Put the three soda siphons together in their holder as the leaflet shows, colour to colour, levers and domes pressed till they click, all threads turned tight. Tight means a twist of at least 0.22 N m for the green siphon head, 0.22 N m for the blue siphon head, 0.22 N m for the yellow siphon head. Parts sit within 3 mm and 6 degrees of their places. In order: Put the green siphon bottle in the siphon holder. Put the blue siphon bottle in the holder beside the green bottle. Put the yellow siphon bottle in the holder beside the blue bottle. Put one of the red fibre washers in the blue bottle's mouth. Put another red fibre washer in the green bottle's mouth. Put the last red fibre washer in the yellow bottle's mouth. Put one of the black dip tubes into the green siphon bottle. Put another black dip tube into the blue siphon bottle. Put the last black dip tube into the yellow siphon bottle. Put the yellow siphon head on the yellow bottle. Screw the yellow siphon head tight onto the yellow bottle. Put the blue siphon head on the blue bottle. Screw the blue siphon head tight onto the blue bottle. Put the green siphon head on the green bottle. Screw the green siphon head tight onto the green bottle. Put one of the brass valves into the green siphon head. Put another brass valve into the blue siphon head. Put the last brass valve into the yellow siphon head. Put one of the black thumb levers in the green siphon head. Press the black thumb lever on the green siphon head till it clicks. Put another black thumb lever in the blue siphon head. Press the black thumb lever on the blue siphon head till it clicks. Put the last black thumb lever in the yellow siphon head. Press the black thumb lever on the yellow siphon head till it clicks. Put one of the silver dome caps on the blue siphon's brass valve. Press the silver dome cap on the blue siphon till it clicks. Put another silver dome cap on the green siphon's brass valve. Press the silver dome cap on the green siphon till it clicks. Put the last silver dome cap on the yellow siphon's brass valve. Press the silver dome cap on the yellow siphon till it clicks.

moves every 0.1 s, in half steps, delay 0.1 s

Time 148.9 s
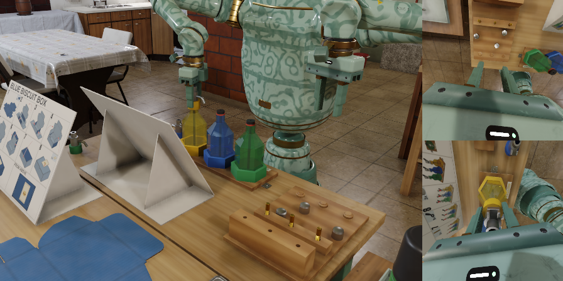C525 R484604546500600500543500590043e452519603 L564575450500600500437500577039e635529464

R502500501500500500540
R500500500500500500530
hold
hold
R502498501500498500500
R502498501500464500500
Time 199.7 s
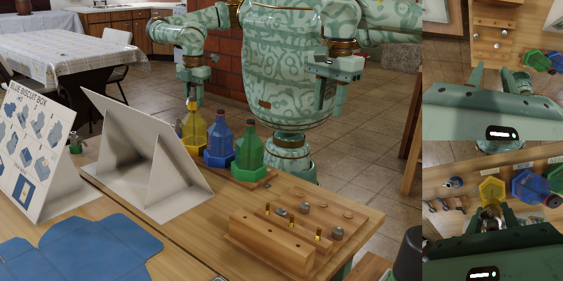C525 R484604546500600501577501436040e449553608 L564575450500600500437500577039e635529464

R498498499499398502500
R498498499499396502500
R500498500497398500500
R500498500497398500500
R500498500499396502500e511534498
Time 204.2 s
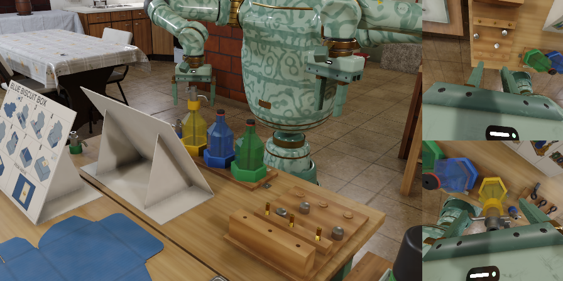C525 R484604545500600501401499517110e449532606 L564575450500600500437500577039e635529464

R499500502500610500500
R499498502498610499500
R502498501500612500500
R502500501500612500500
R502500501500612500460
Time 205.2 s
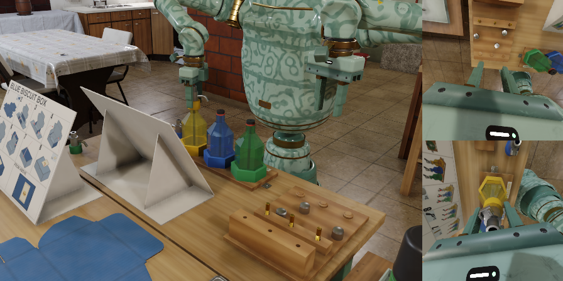C525 R484604545499600501545500589049e454515601 L564575450500600500437500577039e635529464

hold
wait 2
R500498500500500500497
R500498500500500500496
R502498501500500500497
R500500503
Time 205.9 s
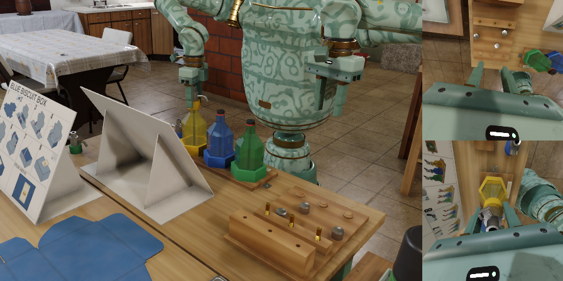C525 R483604545499600501545500589045e454515601 L564575450500600500437500577039e635529464

R499500502500500500497
hold
R500500500500500500497
hold
hold
R500500500500500500496
R500500500500500500509
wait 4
R500498500500456500490
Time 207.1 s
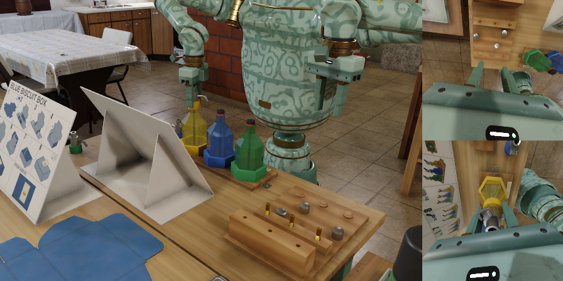C525 R484604546499600501545500589040e454515601 L564575450500600500437500577039e635529464

R500498500500412500500
R500498500500398500500
R500498500500396500500
R500498500500396500500e487542511
R500498500500394500500
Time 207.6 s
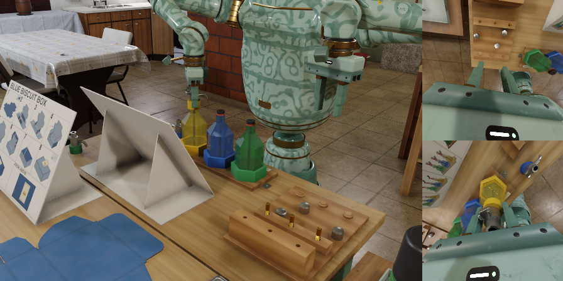C525 R484604546499600501476499597040e452521603 L564575450500600500437500577039e635529464

R500498500500394500500
R500498500500396500500
R500498500500396500500
R500498500500394500500
R500498500500394500500
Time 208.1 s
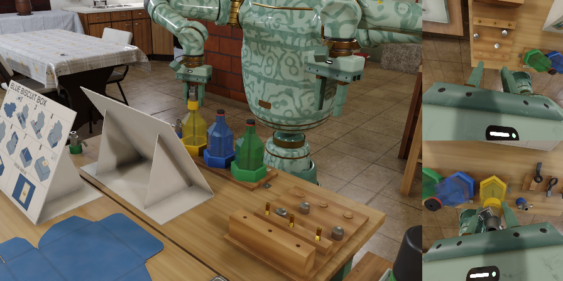C525 R483604546500600501406500534040e449531606 L564575450500600500437500577039e635529464

R500498500500396500500
R500498500499396502500
R500498500499396502500
R500498500499396502500
R500498500499394502500
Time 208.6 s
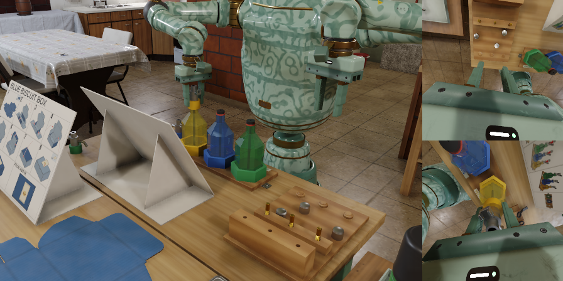C525 R484604546500600501419501441040e448538607 L564575450500600500437500577039e635529464

R500498500499394502500
R500498500499396502500
R500498500499394502500e502534501
R500498500499394502500
R500498500499394502500
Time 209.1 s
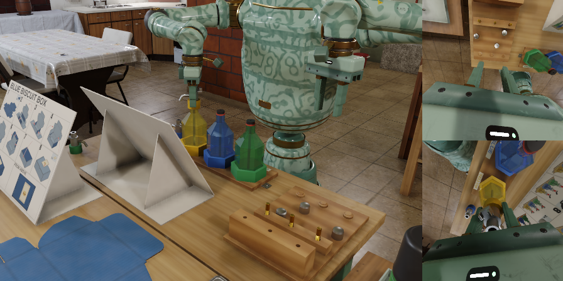C525 R483604546500600501505501400040e448546608 L564575450500600500437500577039e635529464

R500498500499394502500
R500498500499396502500
R500498500499396502500
R500498500497396500500
R500496500497396500500e509536501
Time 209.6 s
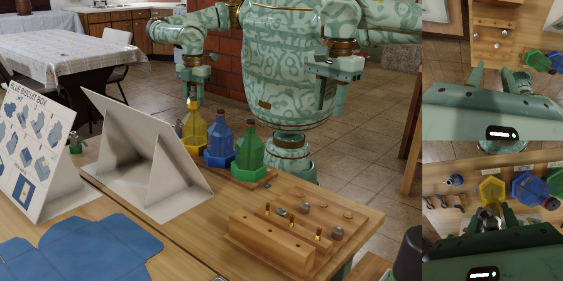C525 R484604546500600501586501449040e449553608 L564575450500600500437500577039e635529464

R500498500497394500500
R500498500499394502500
R500498500499396502500
R500498500499396502500
R500498500499396502500e514536498
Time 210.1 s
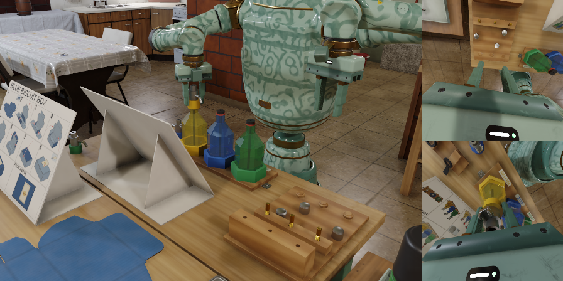C525 R484604546500600501590500543040e452562608 L564575450500600500437500577039e635529464

R498498499497402500500
R498498499497438500500
hold
R500498500499498502500
hold
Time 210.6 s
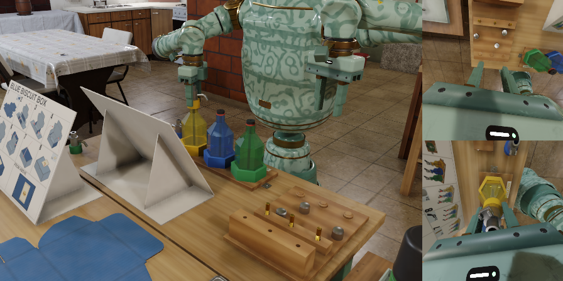C525 R484603546500600501544499590040e454568608 L564575450500600500437500577039e635529464

hold
R500498500499500502510
R500498500499500502504
R500498500500500500540
R502500501500500500540
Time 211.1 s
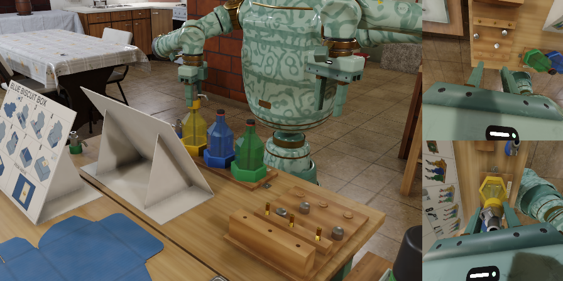C525 R483603546499600501544499590044e454568607 L564575450500600500437500577039e635529464

R502500501498500499540
R502500501500500500533
hold
hold
R500498500500508500500
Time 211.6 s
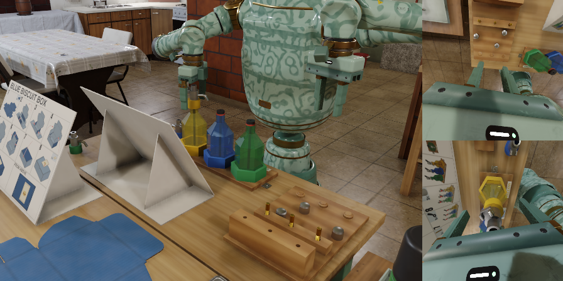C525 R484603546500600501544499590110e454568607 L564575450500600500437500577039e635529464

R500498500498548499500
R502500501498588499500
R502500501500608500500e488470503
R500498500500610500500
R500498500500612500500
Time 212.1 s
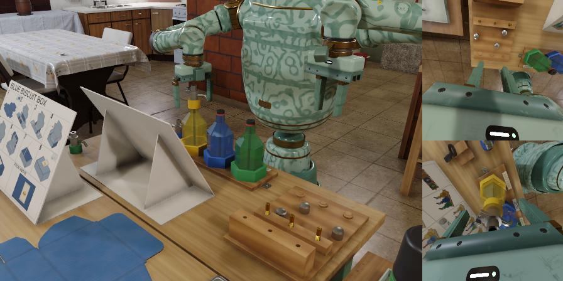C525 R484603546500600501589500545110e452563608 L564575450500600500437500577039e635529464

R500498503500614500500
R500500503500610500500e492470501
R500498500498612499500
R500498500498612499500
R502498501500610500500
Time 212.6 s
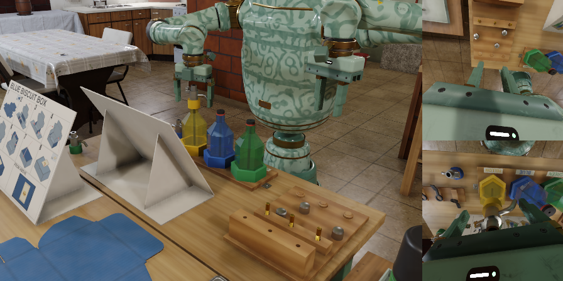C525 R483603545500600500583500444110e449554608 L564575450500600500437500577039e635529464

R502500501501610498500
R500500500501612498500e497476500
R500498500500612500500
R502498501500610500500
R502500501500612500500
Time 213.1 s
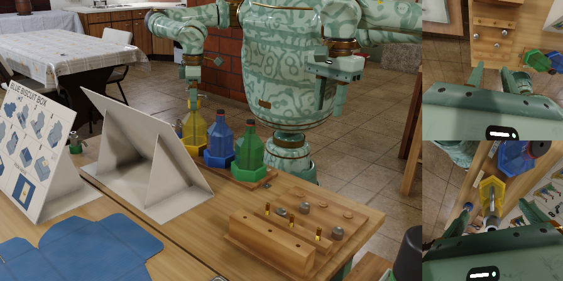C525 R483603546499600501494501400110e448545608 L564575450500600500437500577039e635529464

R502500501500612500500
R502498501500610500500
R500498500498612499500
R500500500498612499500
R502500501500612500500e501476498
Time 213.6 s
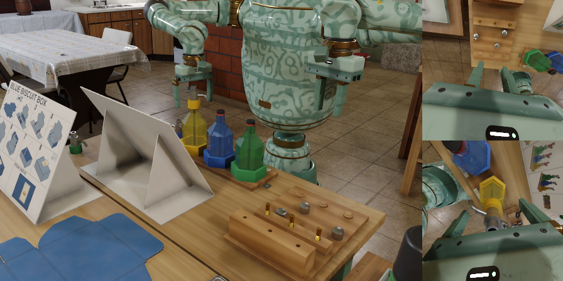C525 R483603545500600500410500456110e448536607 L564575450500600500437500577039e635529464

R502498501500610500500
R502498501500612500500
R500500500500612500500
R500500500498612499500
R500498500498612499500
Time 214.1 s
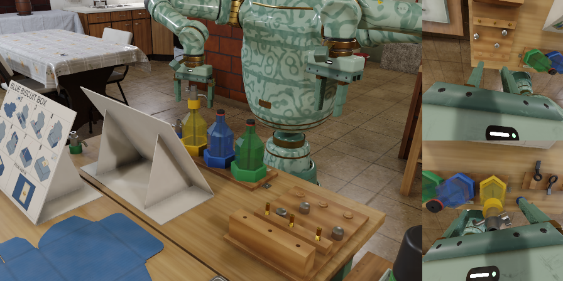C525 R484603545499600501417499555110e450528605 L564575450500600500437500577039e635529464

R502498501500612500500
R502498501500610500500
R500498500498612499460
R500500503498610499460
R500500503500604500460
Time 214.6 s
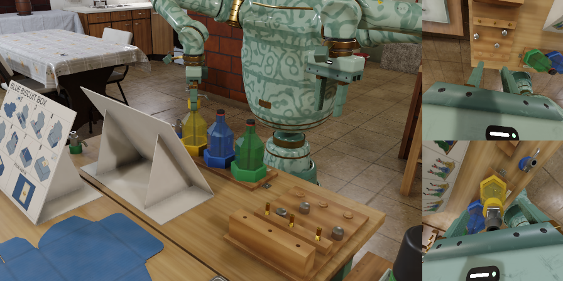C525 R483603545500600500507500600092e452519603 L564575450500600500437500577039e635529464

R502498501500564500472
R501498498500522500500
hold
hold
hold
hold
